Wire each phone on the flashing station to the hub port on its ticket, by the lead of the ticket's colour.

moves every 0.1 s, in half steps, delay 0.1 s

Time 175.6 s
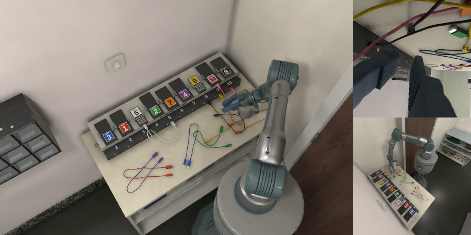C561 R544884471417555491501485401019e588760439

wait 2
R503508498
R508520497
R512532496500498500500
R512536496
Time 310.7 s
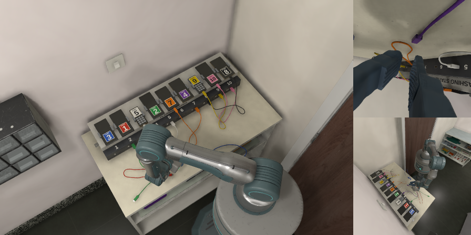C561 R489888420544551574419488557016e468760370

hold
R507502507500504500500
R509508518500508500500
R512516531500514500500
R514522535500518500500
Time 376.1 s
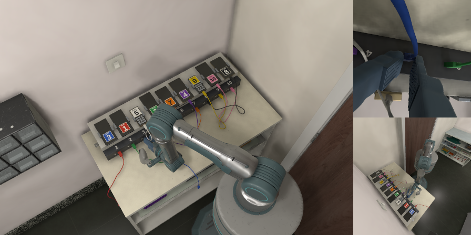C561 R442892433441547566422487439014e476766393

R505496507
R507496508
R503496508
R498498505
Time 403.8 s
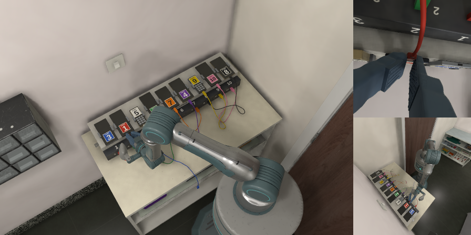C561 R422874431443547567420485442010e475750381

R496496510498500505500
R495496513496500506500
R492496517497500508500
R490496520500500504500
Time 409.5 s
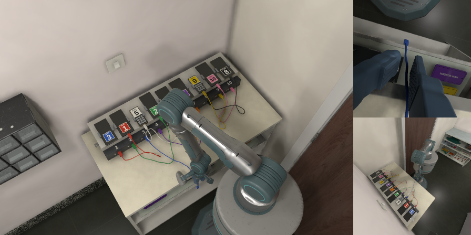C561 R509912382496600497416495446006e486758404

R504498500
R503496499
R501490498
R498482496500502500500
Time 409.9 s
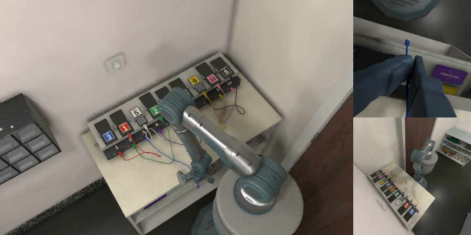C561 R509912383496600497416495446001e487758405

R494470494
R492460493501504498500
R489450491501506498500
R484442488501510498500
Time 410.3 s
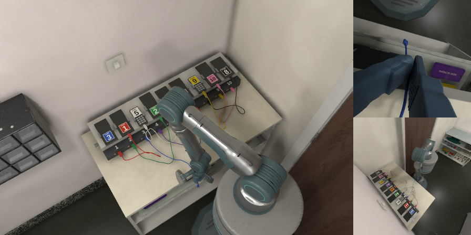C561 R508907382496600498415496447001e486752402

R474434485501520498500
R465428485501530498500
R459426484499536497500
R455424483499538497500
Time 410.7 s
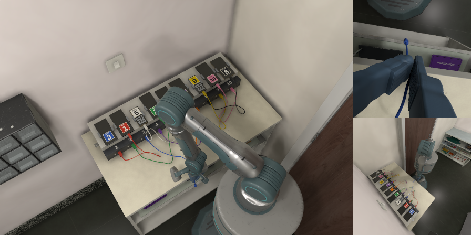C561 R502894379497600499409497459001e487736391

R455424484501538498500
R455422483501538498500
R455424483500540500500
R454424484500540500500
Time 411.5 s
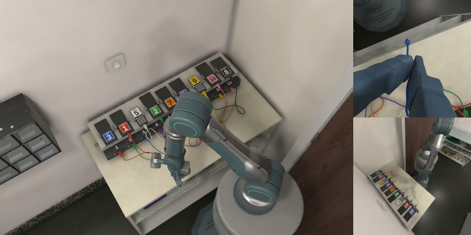C561 R482865373500600500401500514001e500706366

R435492492498540500500
R432498495496540501500
R432500496497540503500
R432500496497538503500
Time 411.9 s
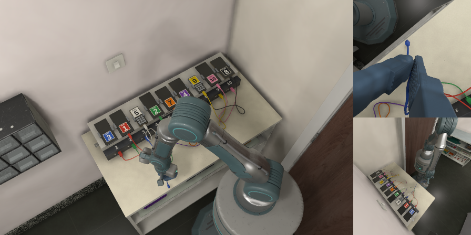C561 R468862371500600499409501541001e498707363

R431500495497538504500
R430498495498538504500
R431500494498540504500
R432500495498538504500
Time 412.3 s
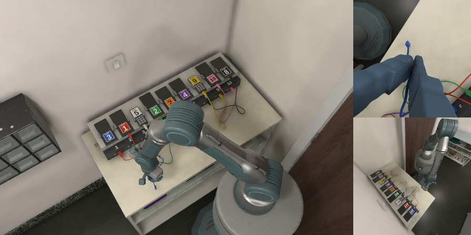C561 R453863371498600497424500565001e493711362

R436500496497536503500
R442498497497532503500
R452498496500528503500
R463498497501522503500
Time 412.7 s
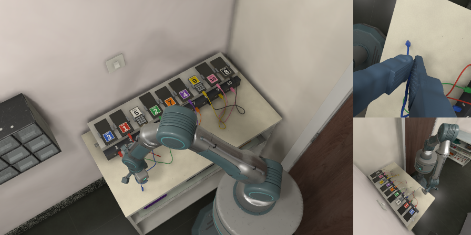C561 R440864370496600496443501582001e489715361

R474498496499516502500
R482498499499510502500
R491496500499506502500
hold
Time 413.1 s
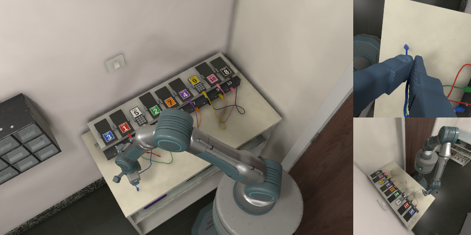C561 R433864369495600497454500589001e487718360

hold
hold
hold
hold
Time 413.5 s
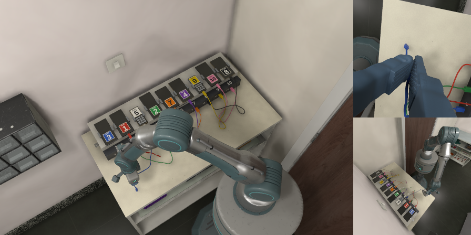C561 R432864369494600497455500589001e487718360

hold
hold
hold
hold
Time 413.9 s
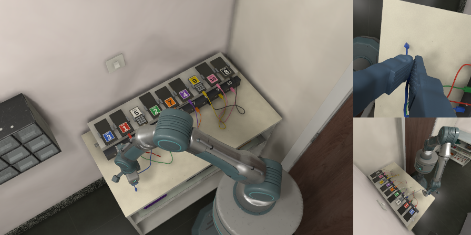C561 R432864369494600497455500589001e487718360

R501506503502494501500
R496514507502490501500
R495520511500486500500
R493520512500486500500
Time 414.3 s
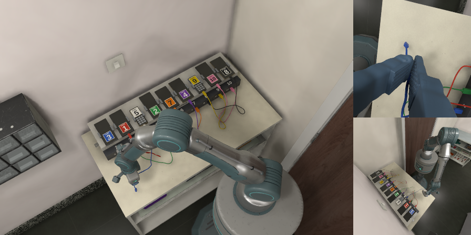C561 R432865370494600497453500588001e486719360

R497520510499486502500
R505522508498488503500
R517524506496494507500
R526522505496498509500
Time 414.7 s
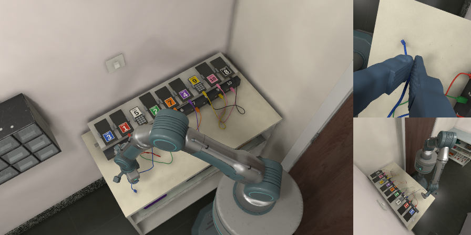C561 R431870372494600496444500583001e483723363

R530520501493500510500
R524516500492502509500
R522512500492502509500
R519510501494502508500
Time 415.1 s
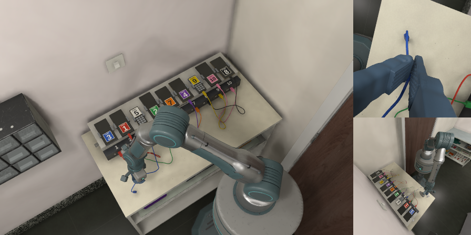C561 R436875373488599491444501583001e483724367

R519510501497500508500
R517510499498500506500
R517508499498500506500
R519508501498500506500
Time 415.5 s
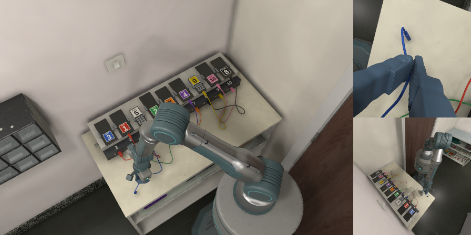C561 R439878373483598488444500583001e484725369

R521510502499500504500
R521512502501500503500
R522512500501498503500
R522514500499498504500
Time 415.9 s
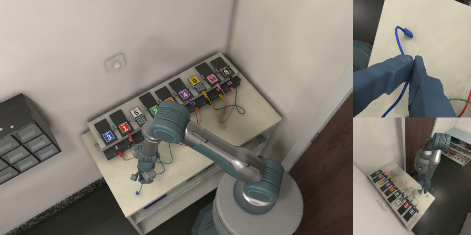C561 R443880374480597488444499583001e484726371

R522514500498500506500
R522516500498500506500
R523516498498500506500
R522516500497500508500
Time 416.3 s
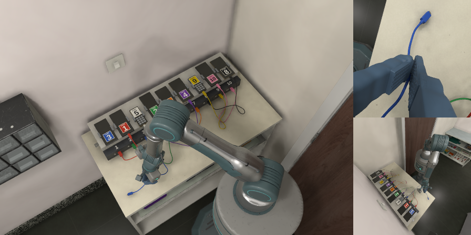C561 R447884374477596487444498583001e483728374

R523518501497500508500
R523520501499498509500
R525524502501498510500
R529530503501498513500
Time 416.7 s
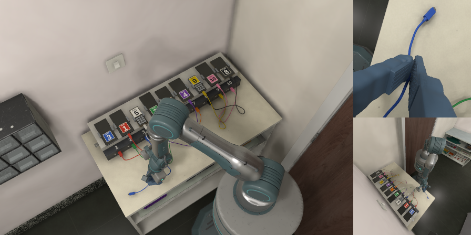C561 R451888374472595485444496583001e482731378

R534538503501498513500
R534540504501498513500
R527532504499500512500
R519520501499500509525
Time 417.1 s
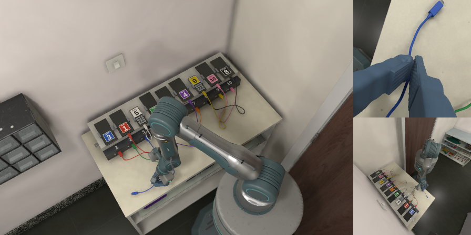C561 R457895374465592485443491582001e481740384

R512508501
R506502499
hold
hold
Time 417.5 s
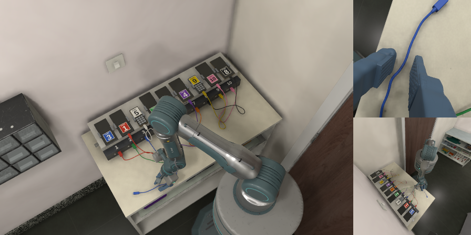C561 R459899375461591485443490582026e480744387

R503496499
R503492499
R504484498501498498500
R504474498502496497500
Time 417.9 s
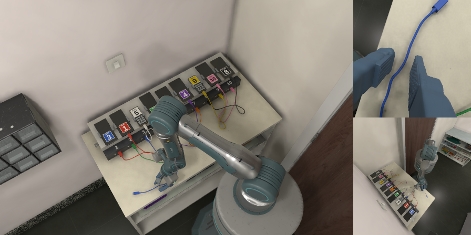C561 R459898375461591485443490582026e480744387

R506460499505494493500
R507450500505492493500
R508452499505492494500
R507466500
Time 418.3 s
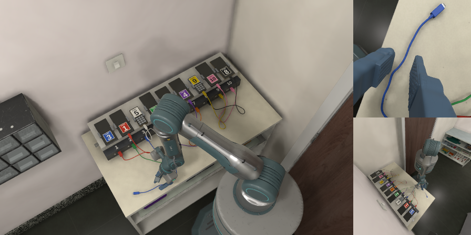C561 R460890375466593485439490579026e483735384

R504482501502498497500
hold
hold
hold
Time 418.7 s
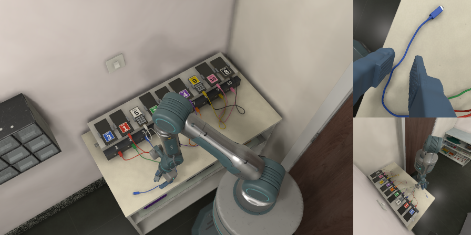C561 R460887375468594486438490578026e485730382

R501498496502486497500
R499498494505472494500
R497498495512458489500
R496500496517448488490
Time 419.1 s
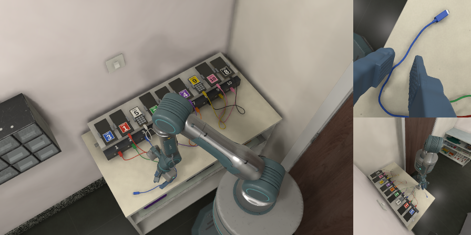C561 R460887374473595485428490569026e485730381

R493500495523442487500
R495500496526442488500
R495498496528442488500
R497500497530442489500
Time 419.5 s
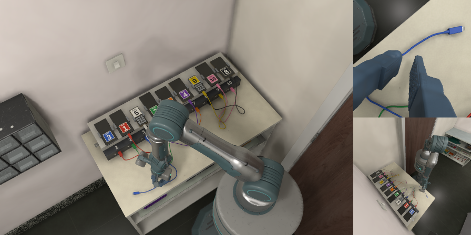C561 R458887374486599492406489532016e483729374

R494500500530444488500
R496500499530444488500
R496498498529444487500
R496498498530444486500
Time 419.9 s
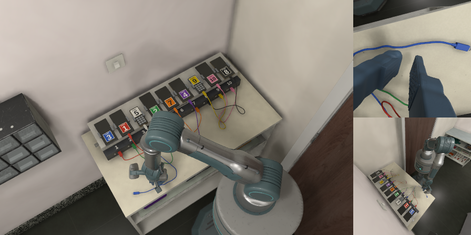C561 R456887374495599509401496489016e479729364

R496498499532444488500
R494498499533444492500
R492496499533444494500
R489496499532444495500
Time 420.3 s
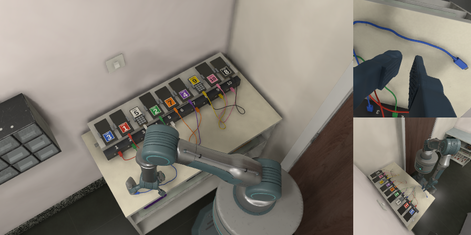C561 R454887374494595529413510451016e476731354

R488496499531442498500
R487498499528442500500
R486496498525442504500
R485496497523442508500
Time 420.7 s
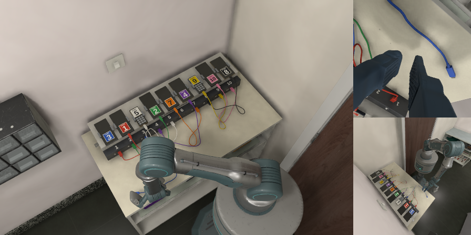C561 R451887374480588544440524424016e474734346

R483496495517444513500
R482496492511448514500
R481498491503452518500
R482498489495456522500
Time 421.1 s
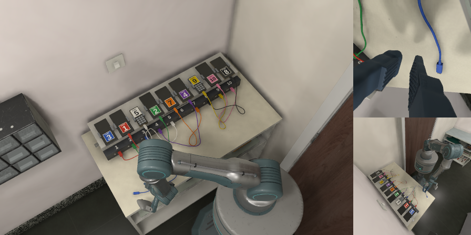C561 R447887372457581540471530409016e472738346

R483496490487460527500
R484496489482464529500
R484496488476468531500
R483496487470472533500
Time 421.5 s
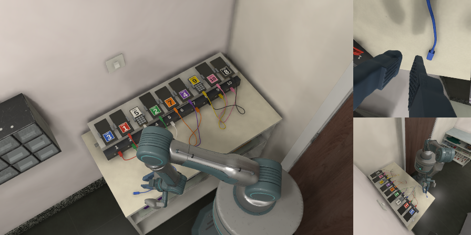C561 R443887370434573518493517402016e471744359

R482496489466476536500
R486500489464478535500
R493510491471482529500
R498516496480488521500
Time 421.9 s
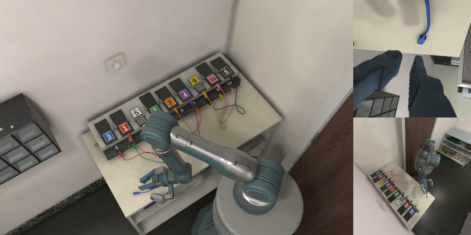C561 R439887367418556490508493400016e473756380

R500512500
hold
hold
hold
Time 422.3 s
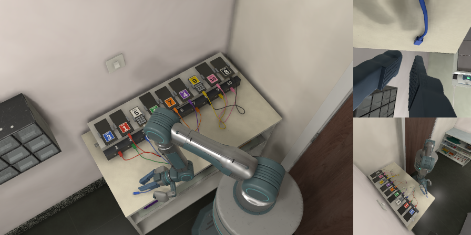C561 R439889367415550484512488401016e474764388

hold
hold
R501498502
hold
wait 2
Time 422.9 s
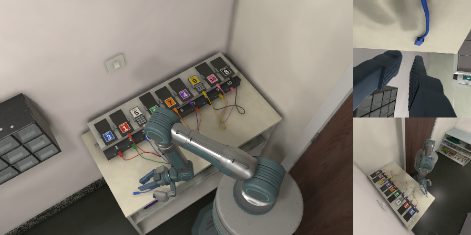C561 R439889367415550484512488401016e474764388

R494502495498502501500
R482506488
R468512481500504500500
R462518479501506502500
R471524483
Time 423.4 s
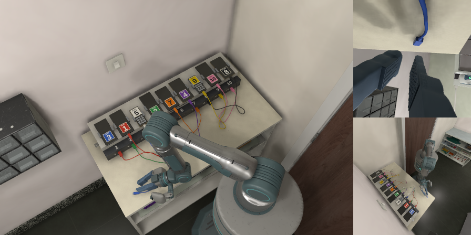C561 R435891365415550485510488401016e472765384

R484528487
R495524497
R502520499
R501514502
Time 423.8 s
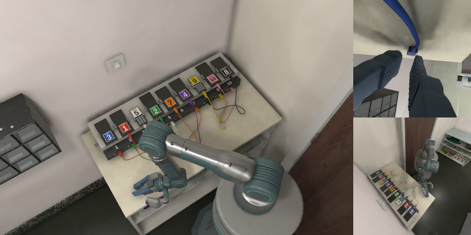C561 R431896363414549487508488401016e469771378

R501508502
R501504502500502500484
hold
hold
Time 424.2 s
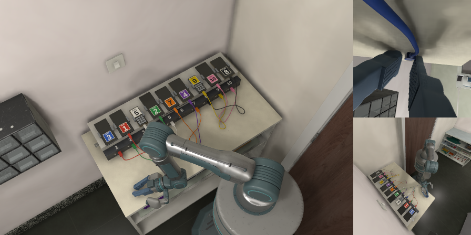C561 R431898363414549487508488401016e468773378

hold
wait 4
R501502501
R501498501
R501490501
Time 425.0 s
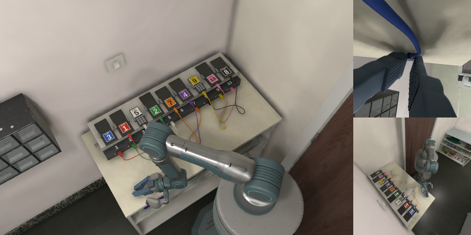C561 R431898363414549487508488401010e468773378

R501480501
R503470500
R504468499
R502474499
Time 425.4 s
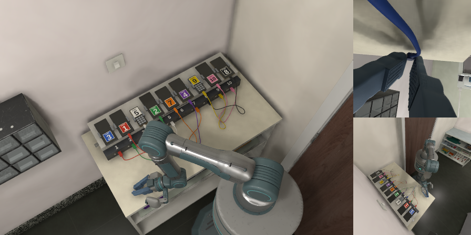C561 R430895363414550488507488401010e469770378

R503486497
hold
R503496500
hold
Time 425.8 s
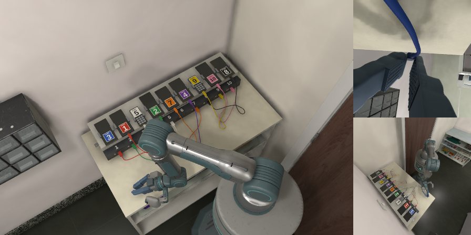C561 R430892363414549487507488401010e469767378

R501490502
R501478501500504500500
R496462511500514500500
R490450528499526501500
R476448553499538501500
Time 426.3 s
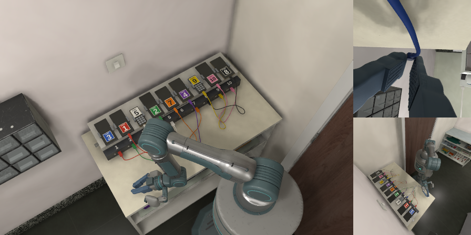C561 R430889364414550491503488401010e469763376

R463458577499546501500
R456466594499552502500
R452470600499554502500
R454470598499556502500
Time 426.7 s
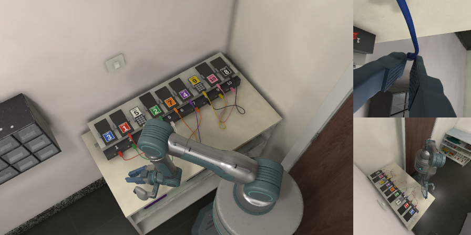C561 R423880378414549516474486404010e470753371

R457472598499556502500
R457472598500556502500
R458472598498554502500
R460474590498548502500
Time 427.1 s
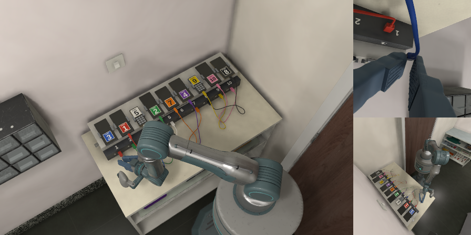C561 R413875399426548547440485421010e470748366

R466482576500540502500
R474490558500528502500
R481494538500514500500
R490494523
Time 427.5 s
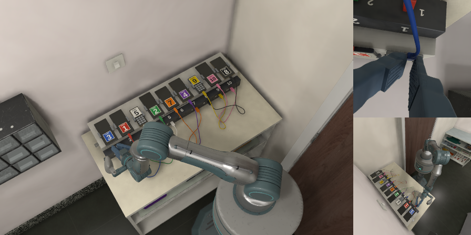C561 R405872415441548565421484441010e470749366

R498496510
hold
hold
hold
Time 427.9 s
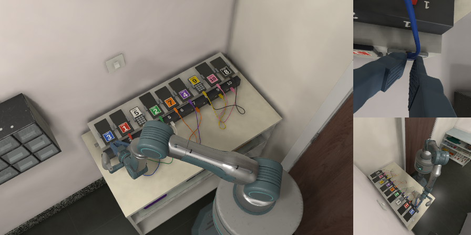C561 R404872418443548566420484443010e470749367

hold
hold
R503496497
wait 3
R501504502503500501500
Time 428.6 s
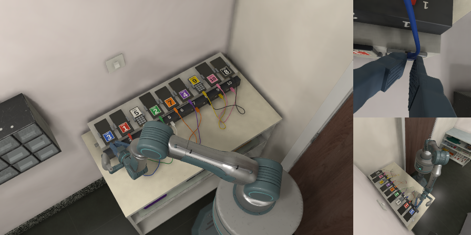C561 R404872417443548566420484442010e470749367

R499510503
R498512501
R500506500502502499500
R501502502
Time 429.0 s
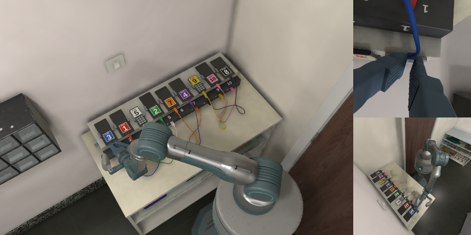C561 R403874418443547567420484442010e469752367

R502500504
R500498504499500503500
R501496506
R503496507
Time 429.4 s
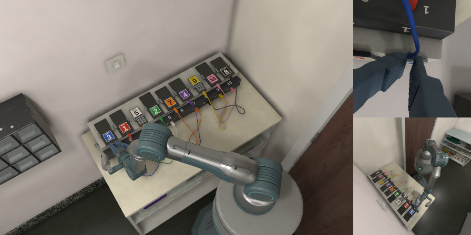C561 R403875418443547568419484443010e469753367

R506496508
R503496505
R500496504501500502500
R496496506499500503500
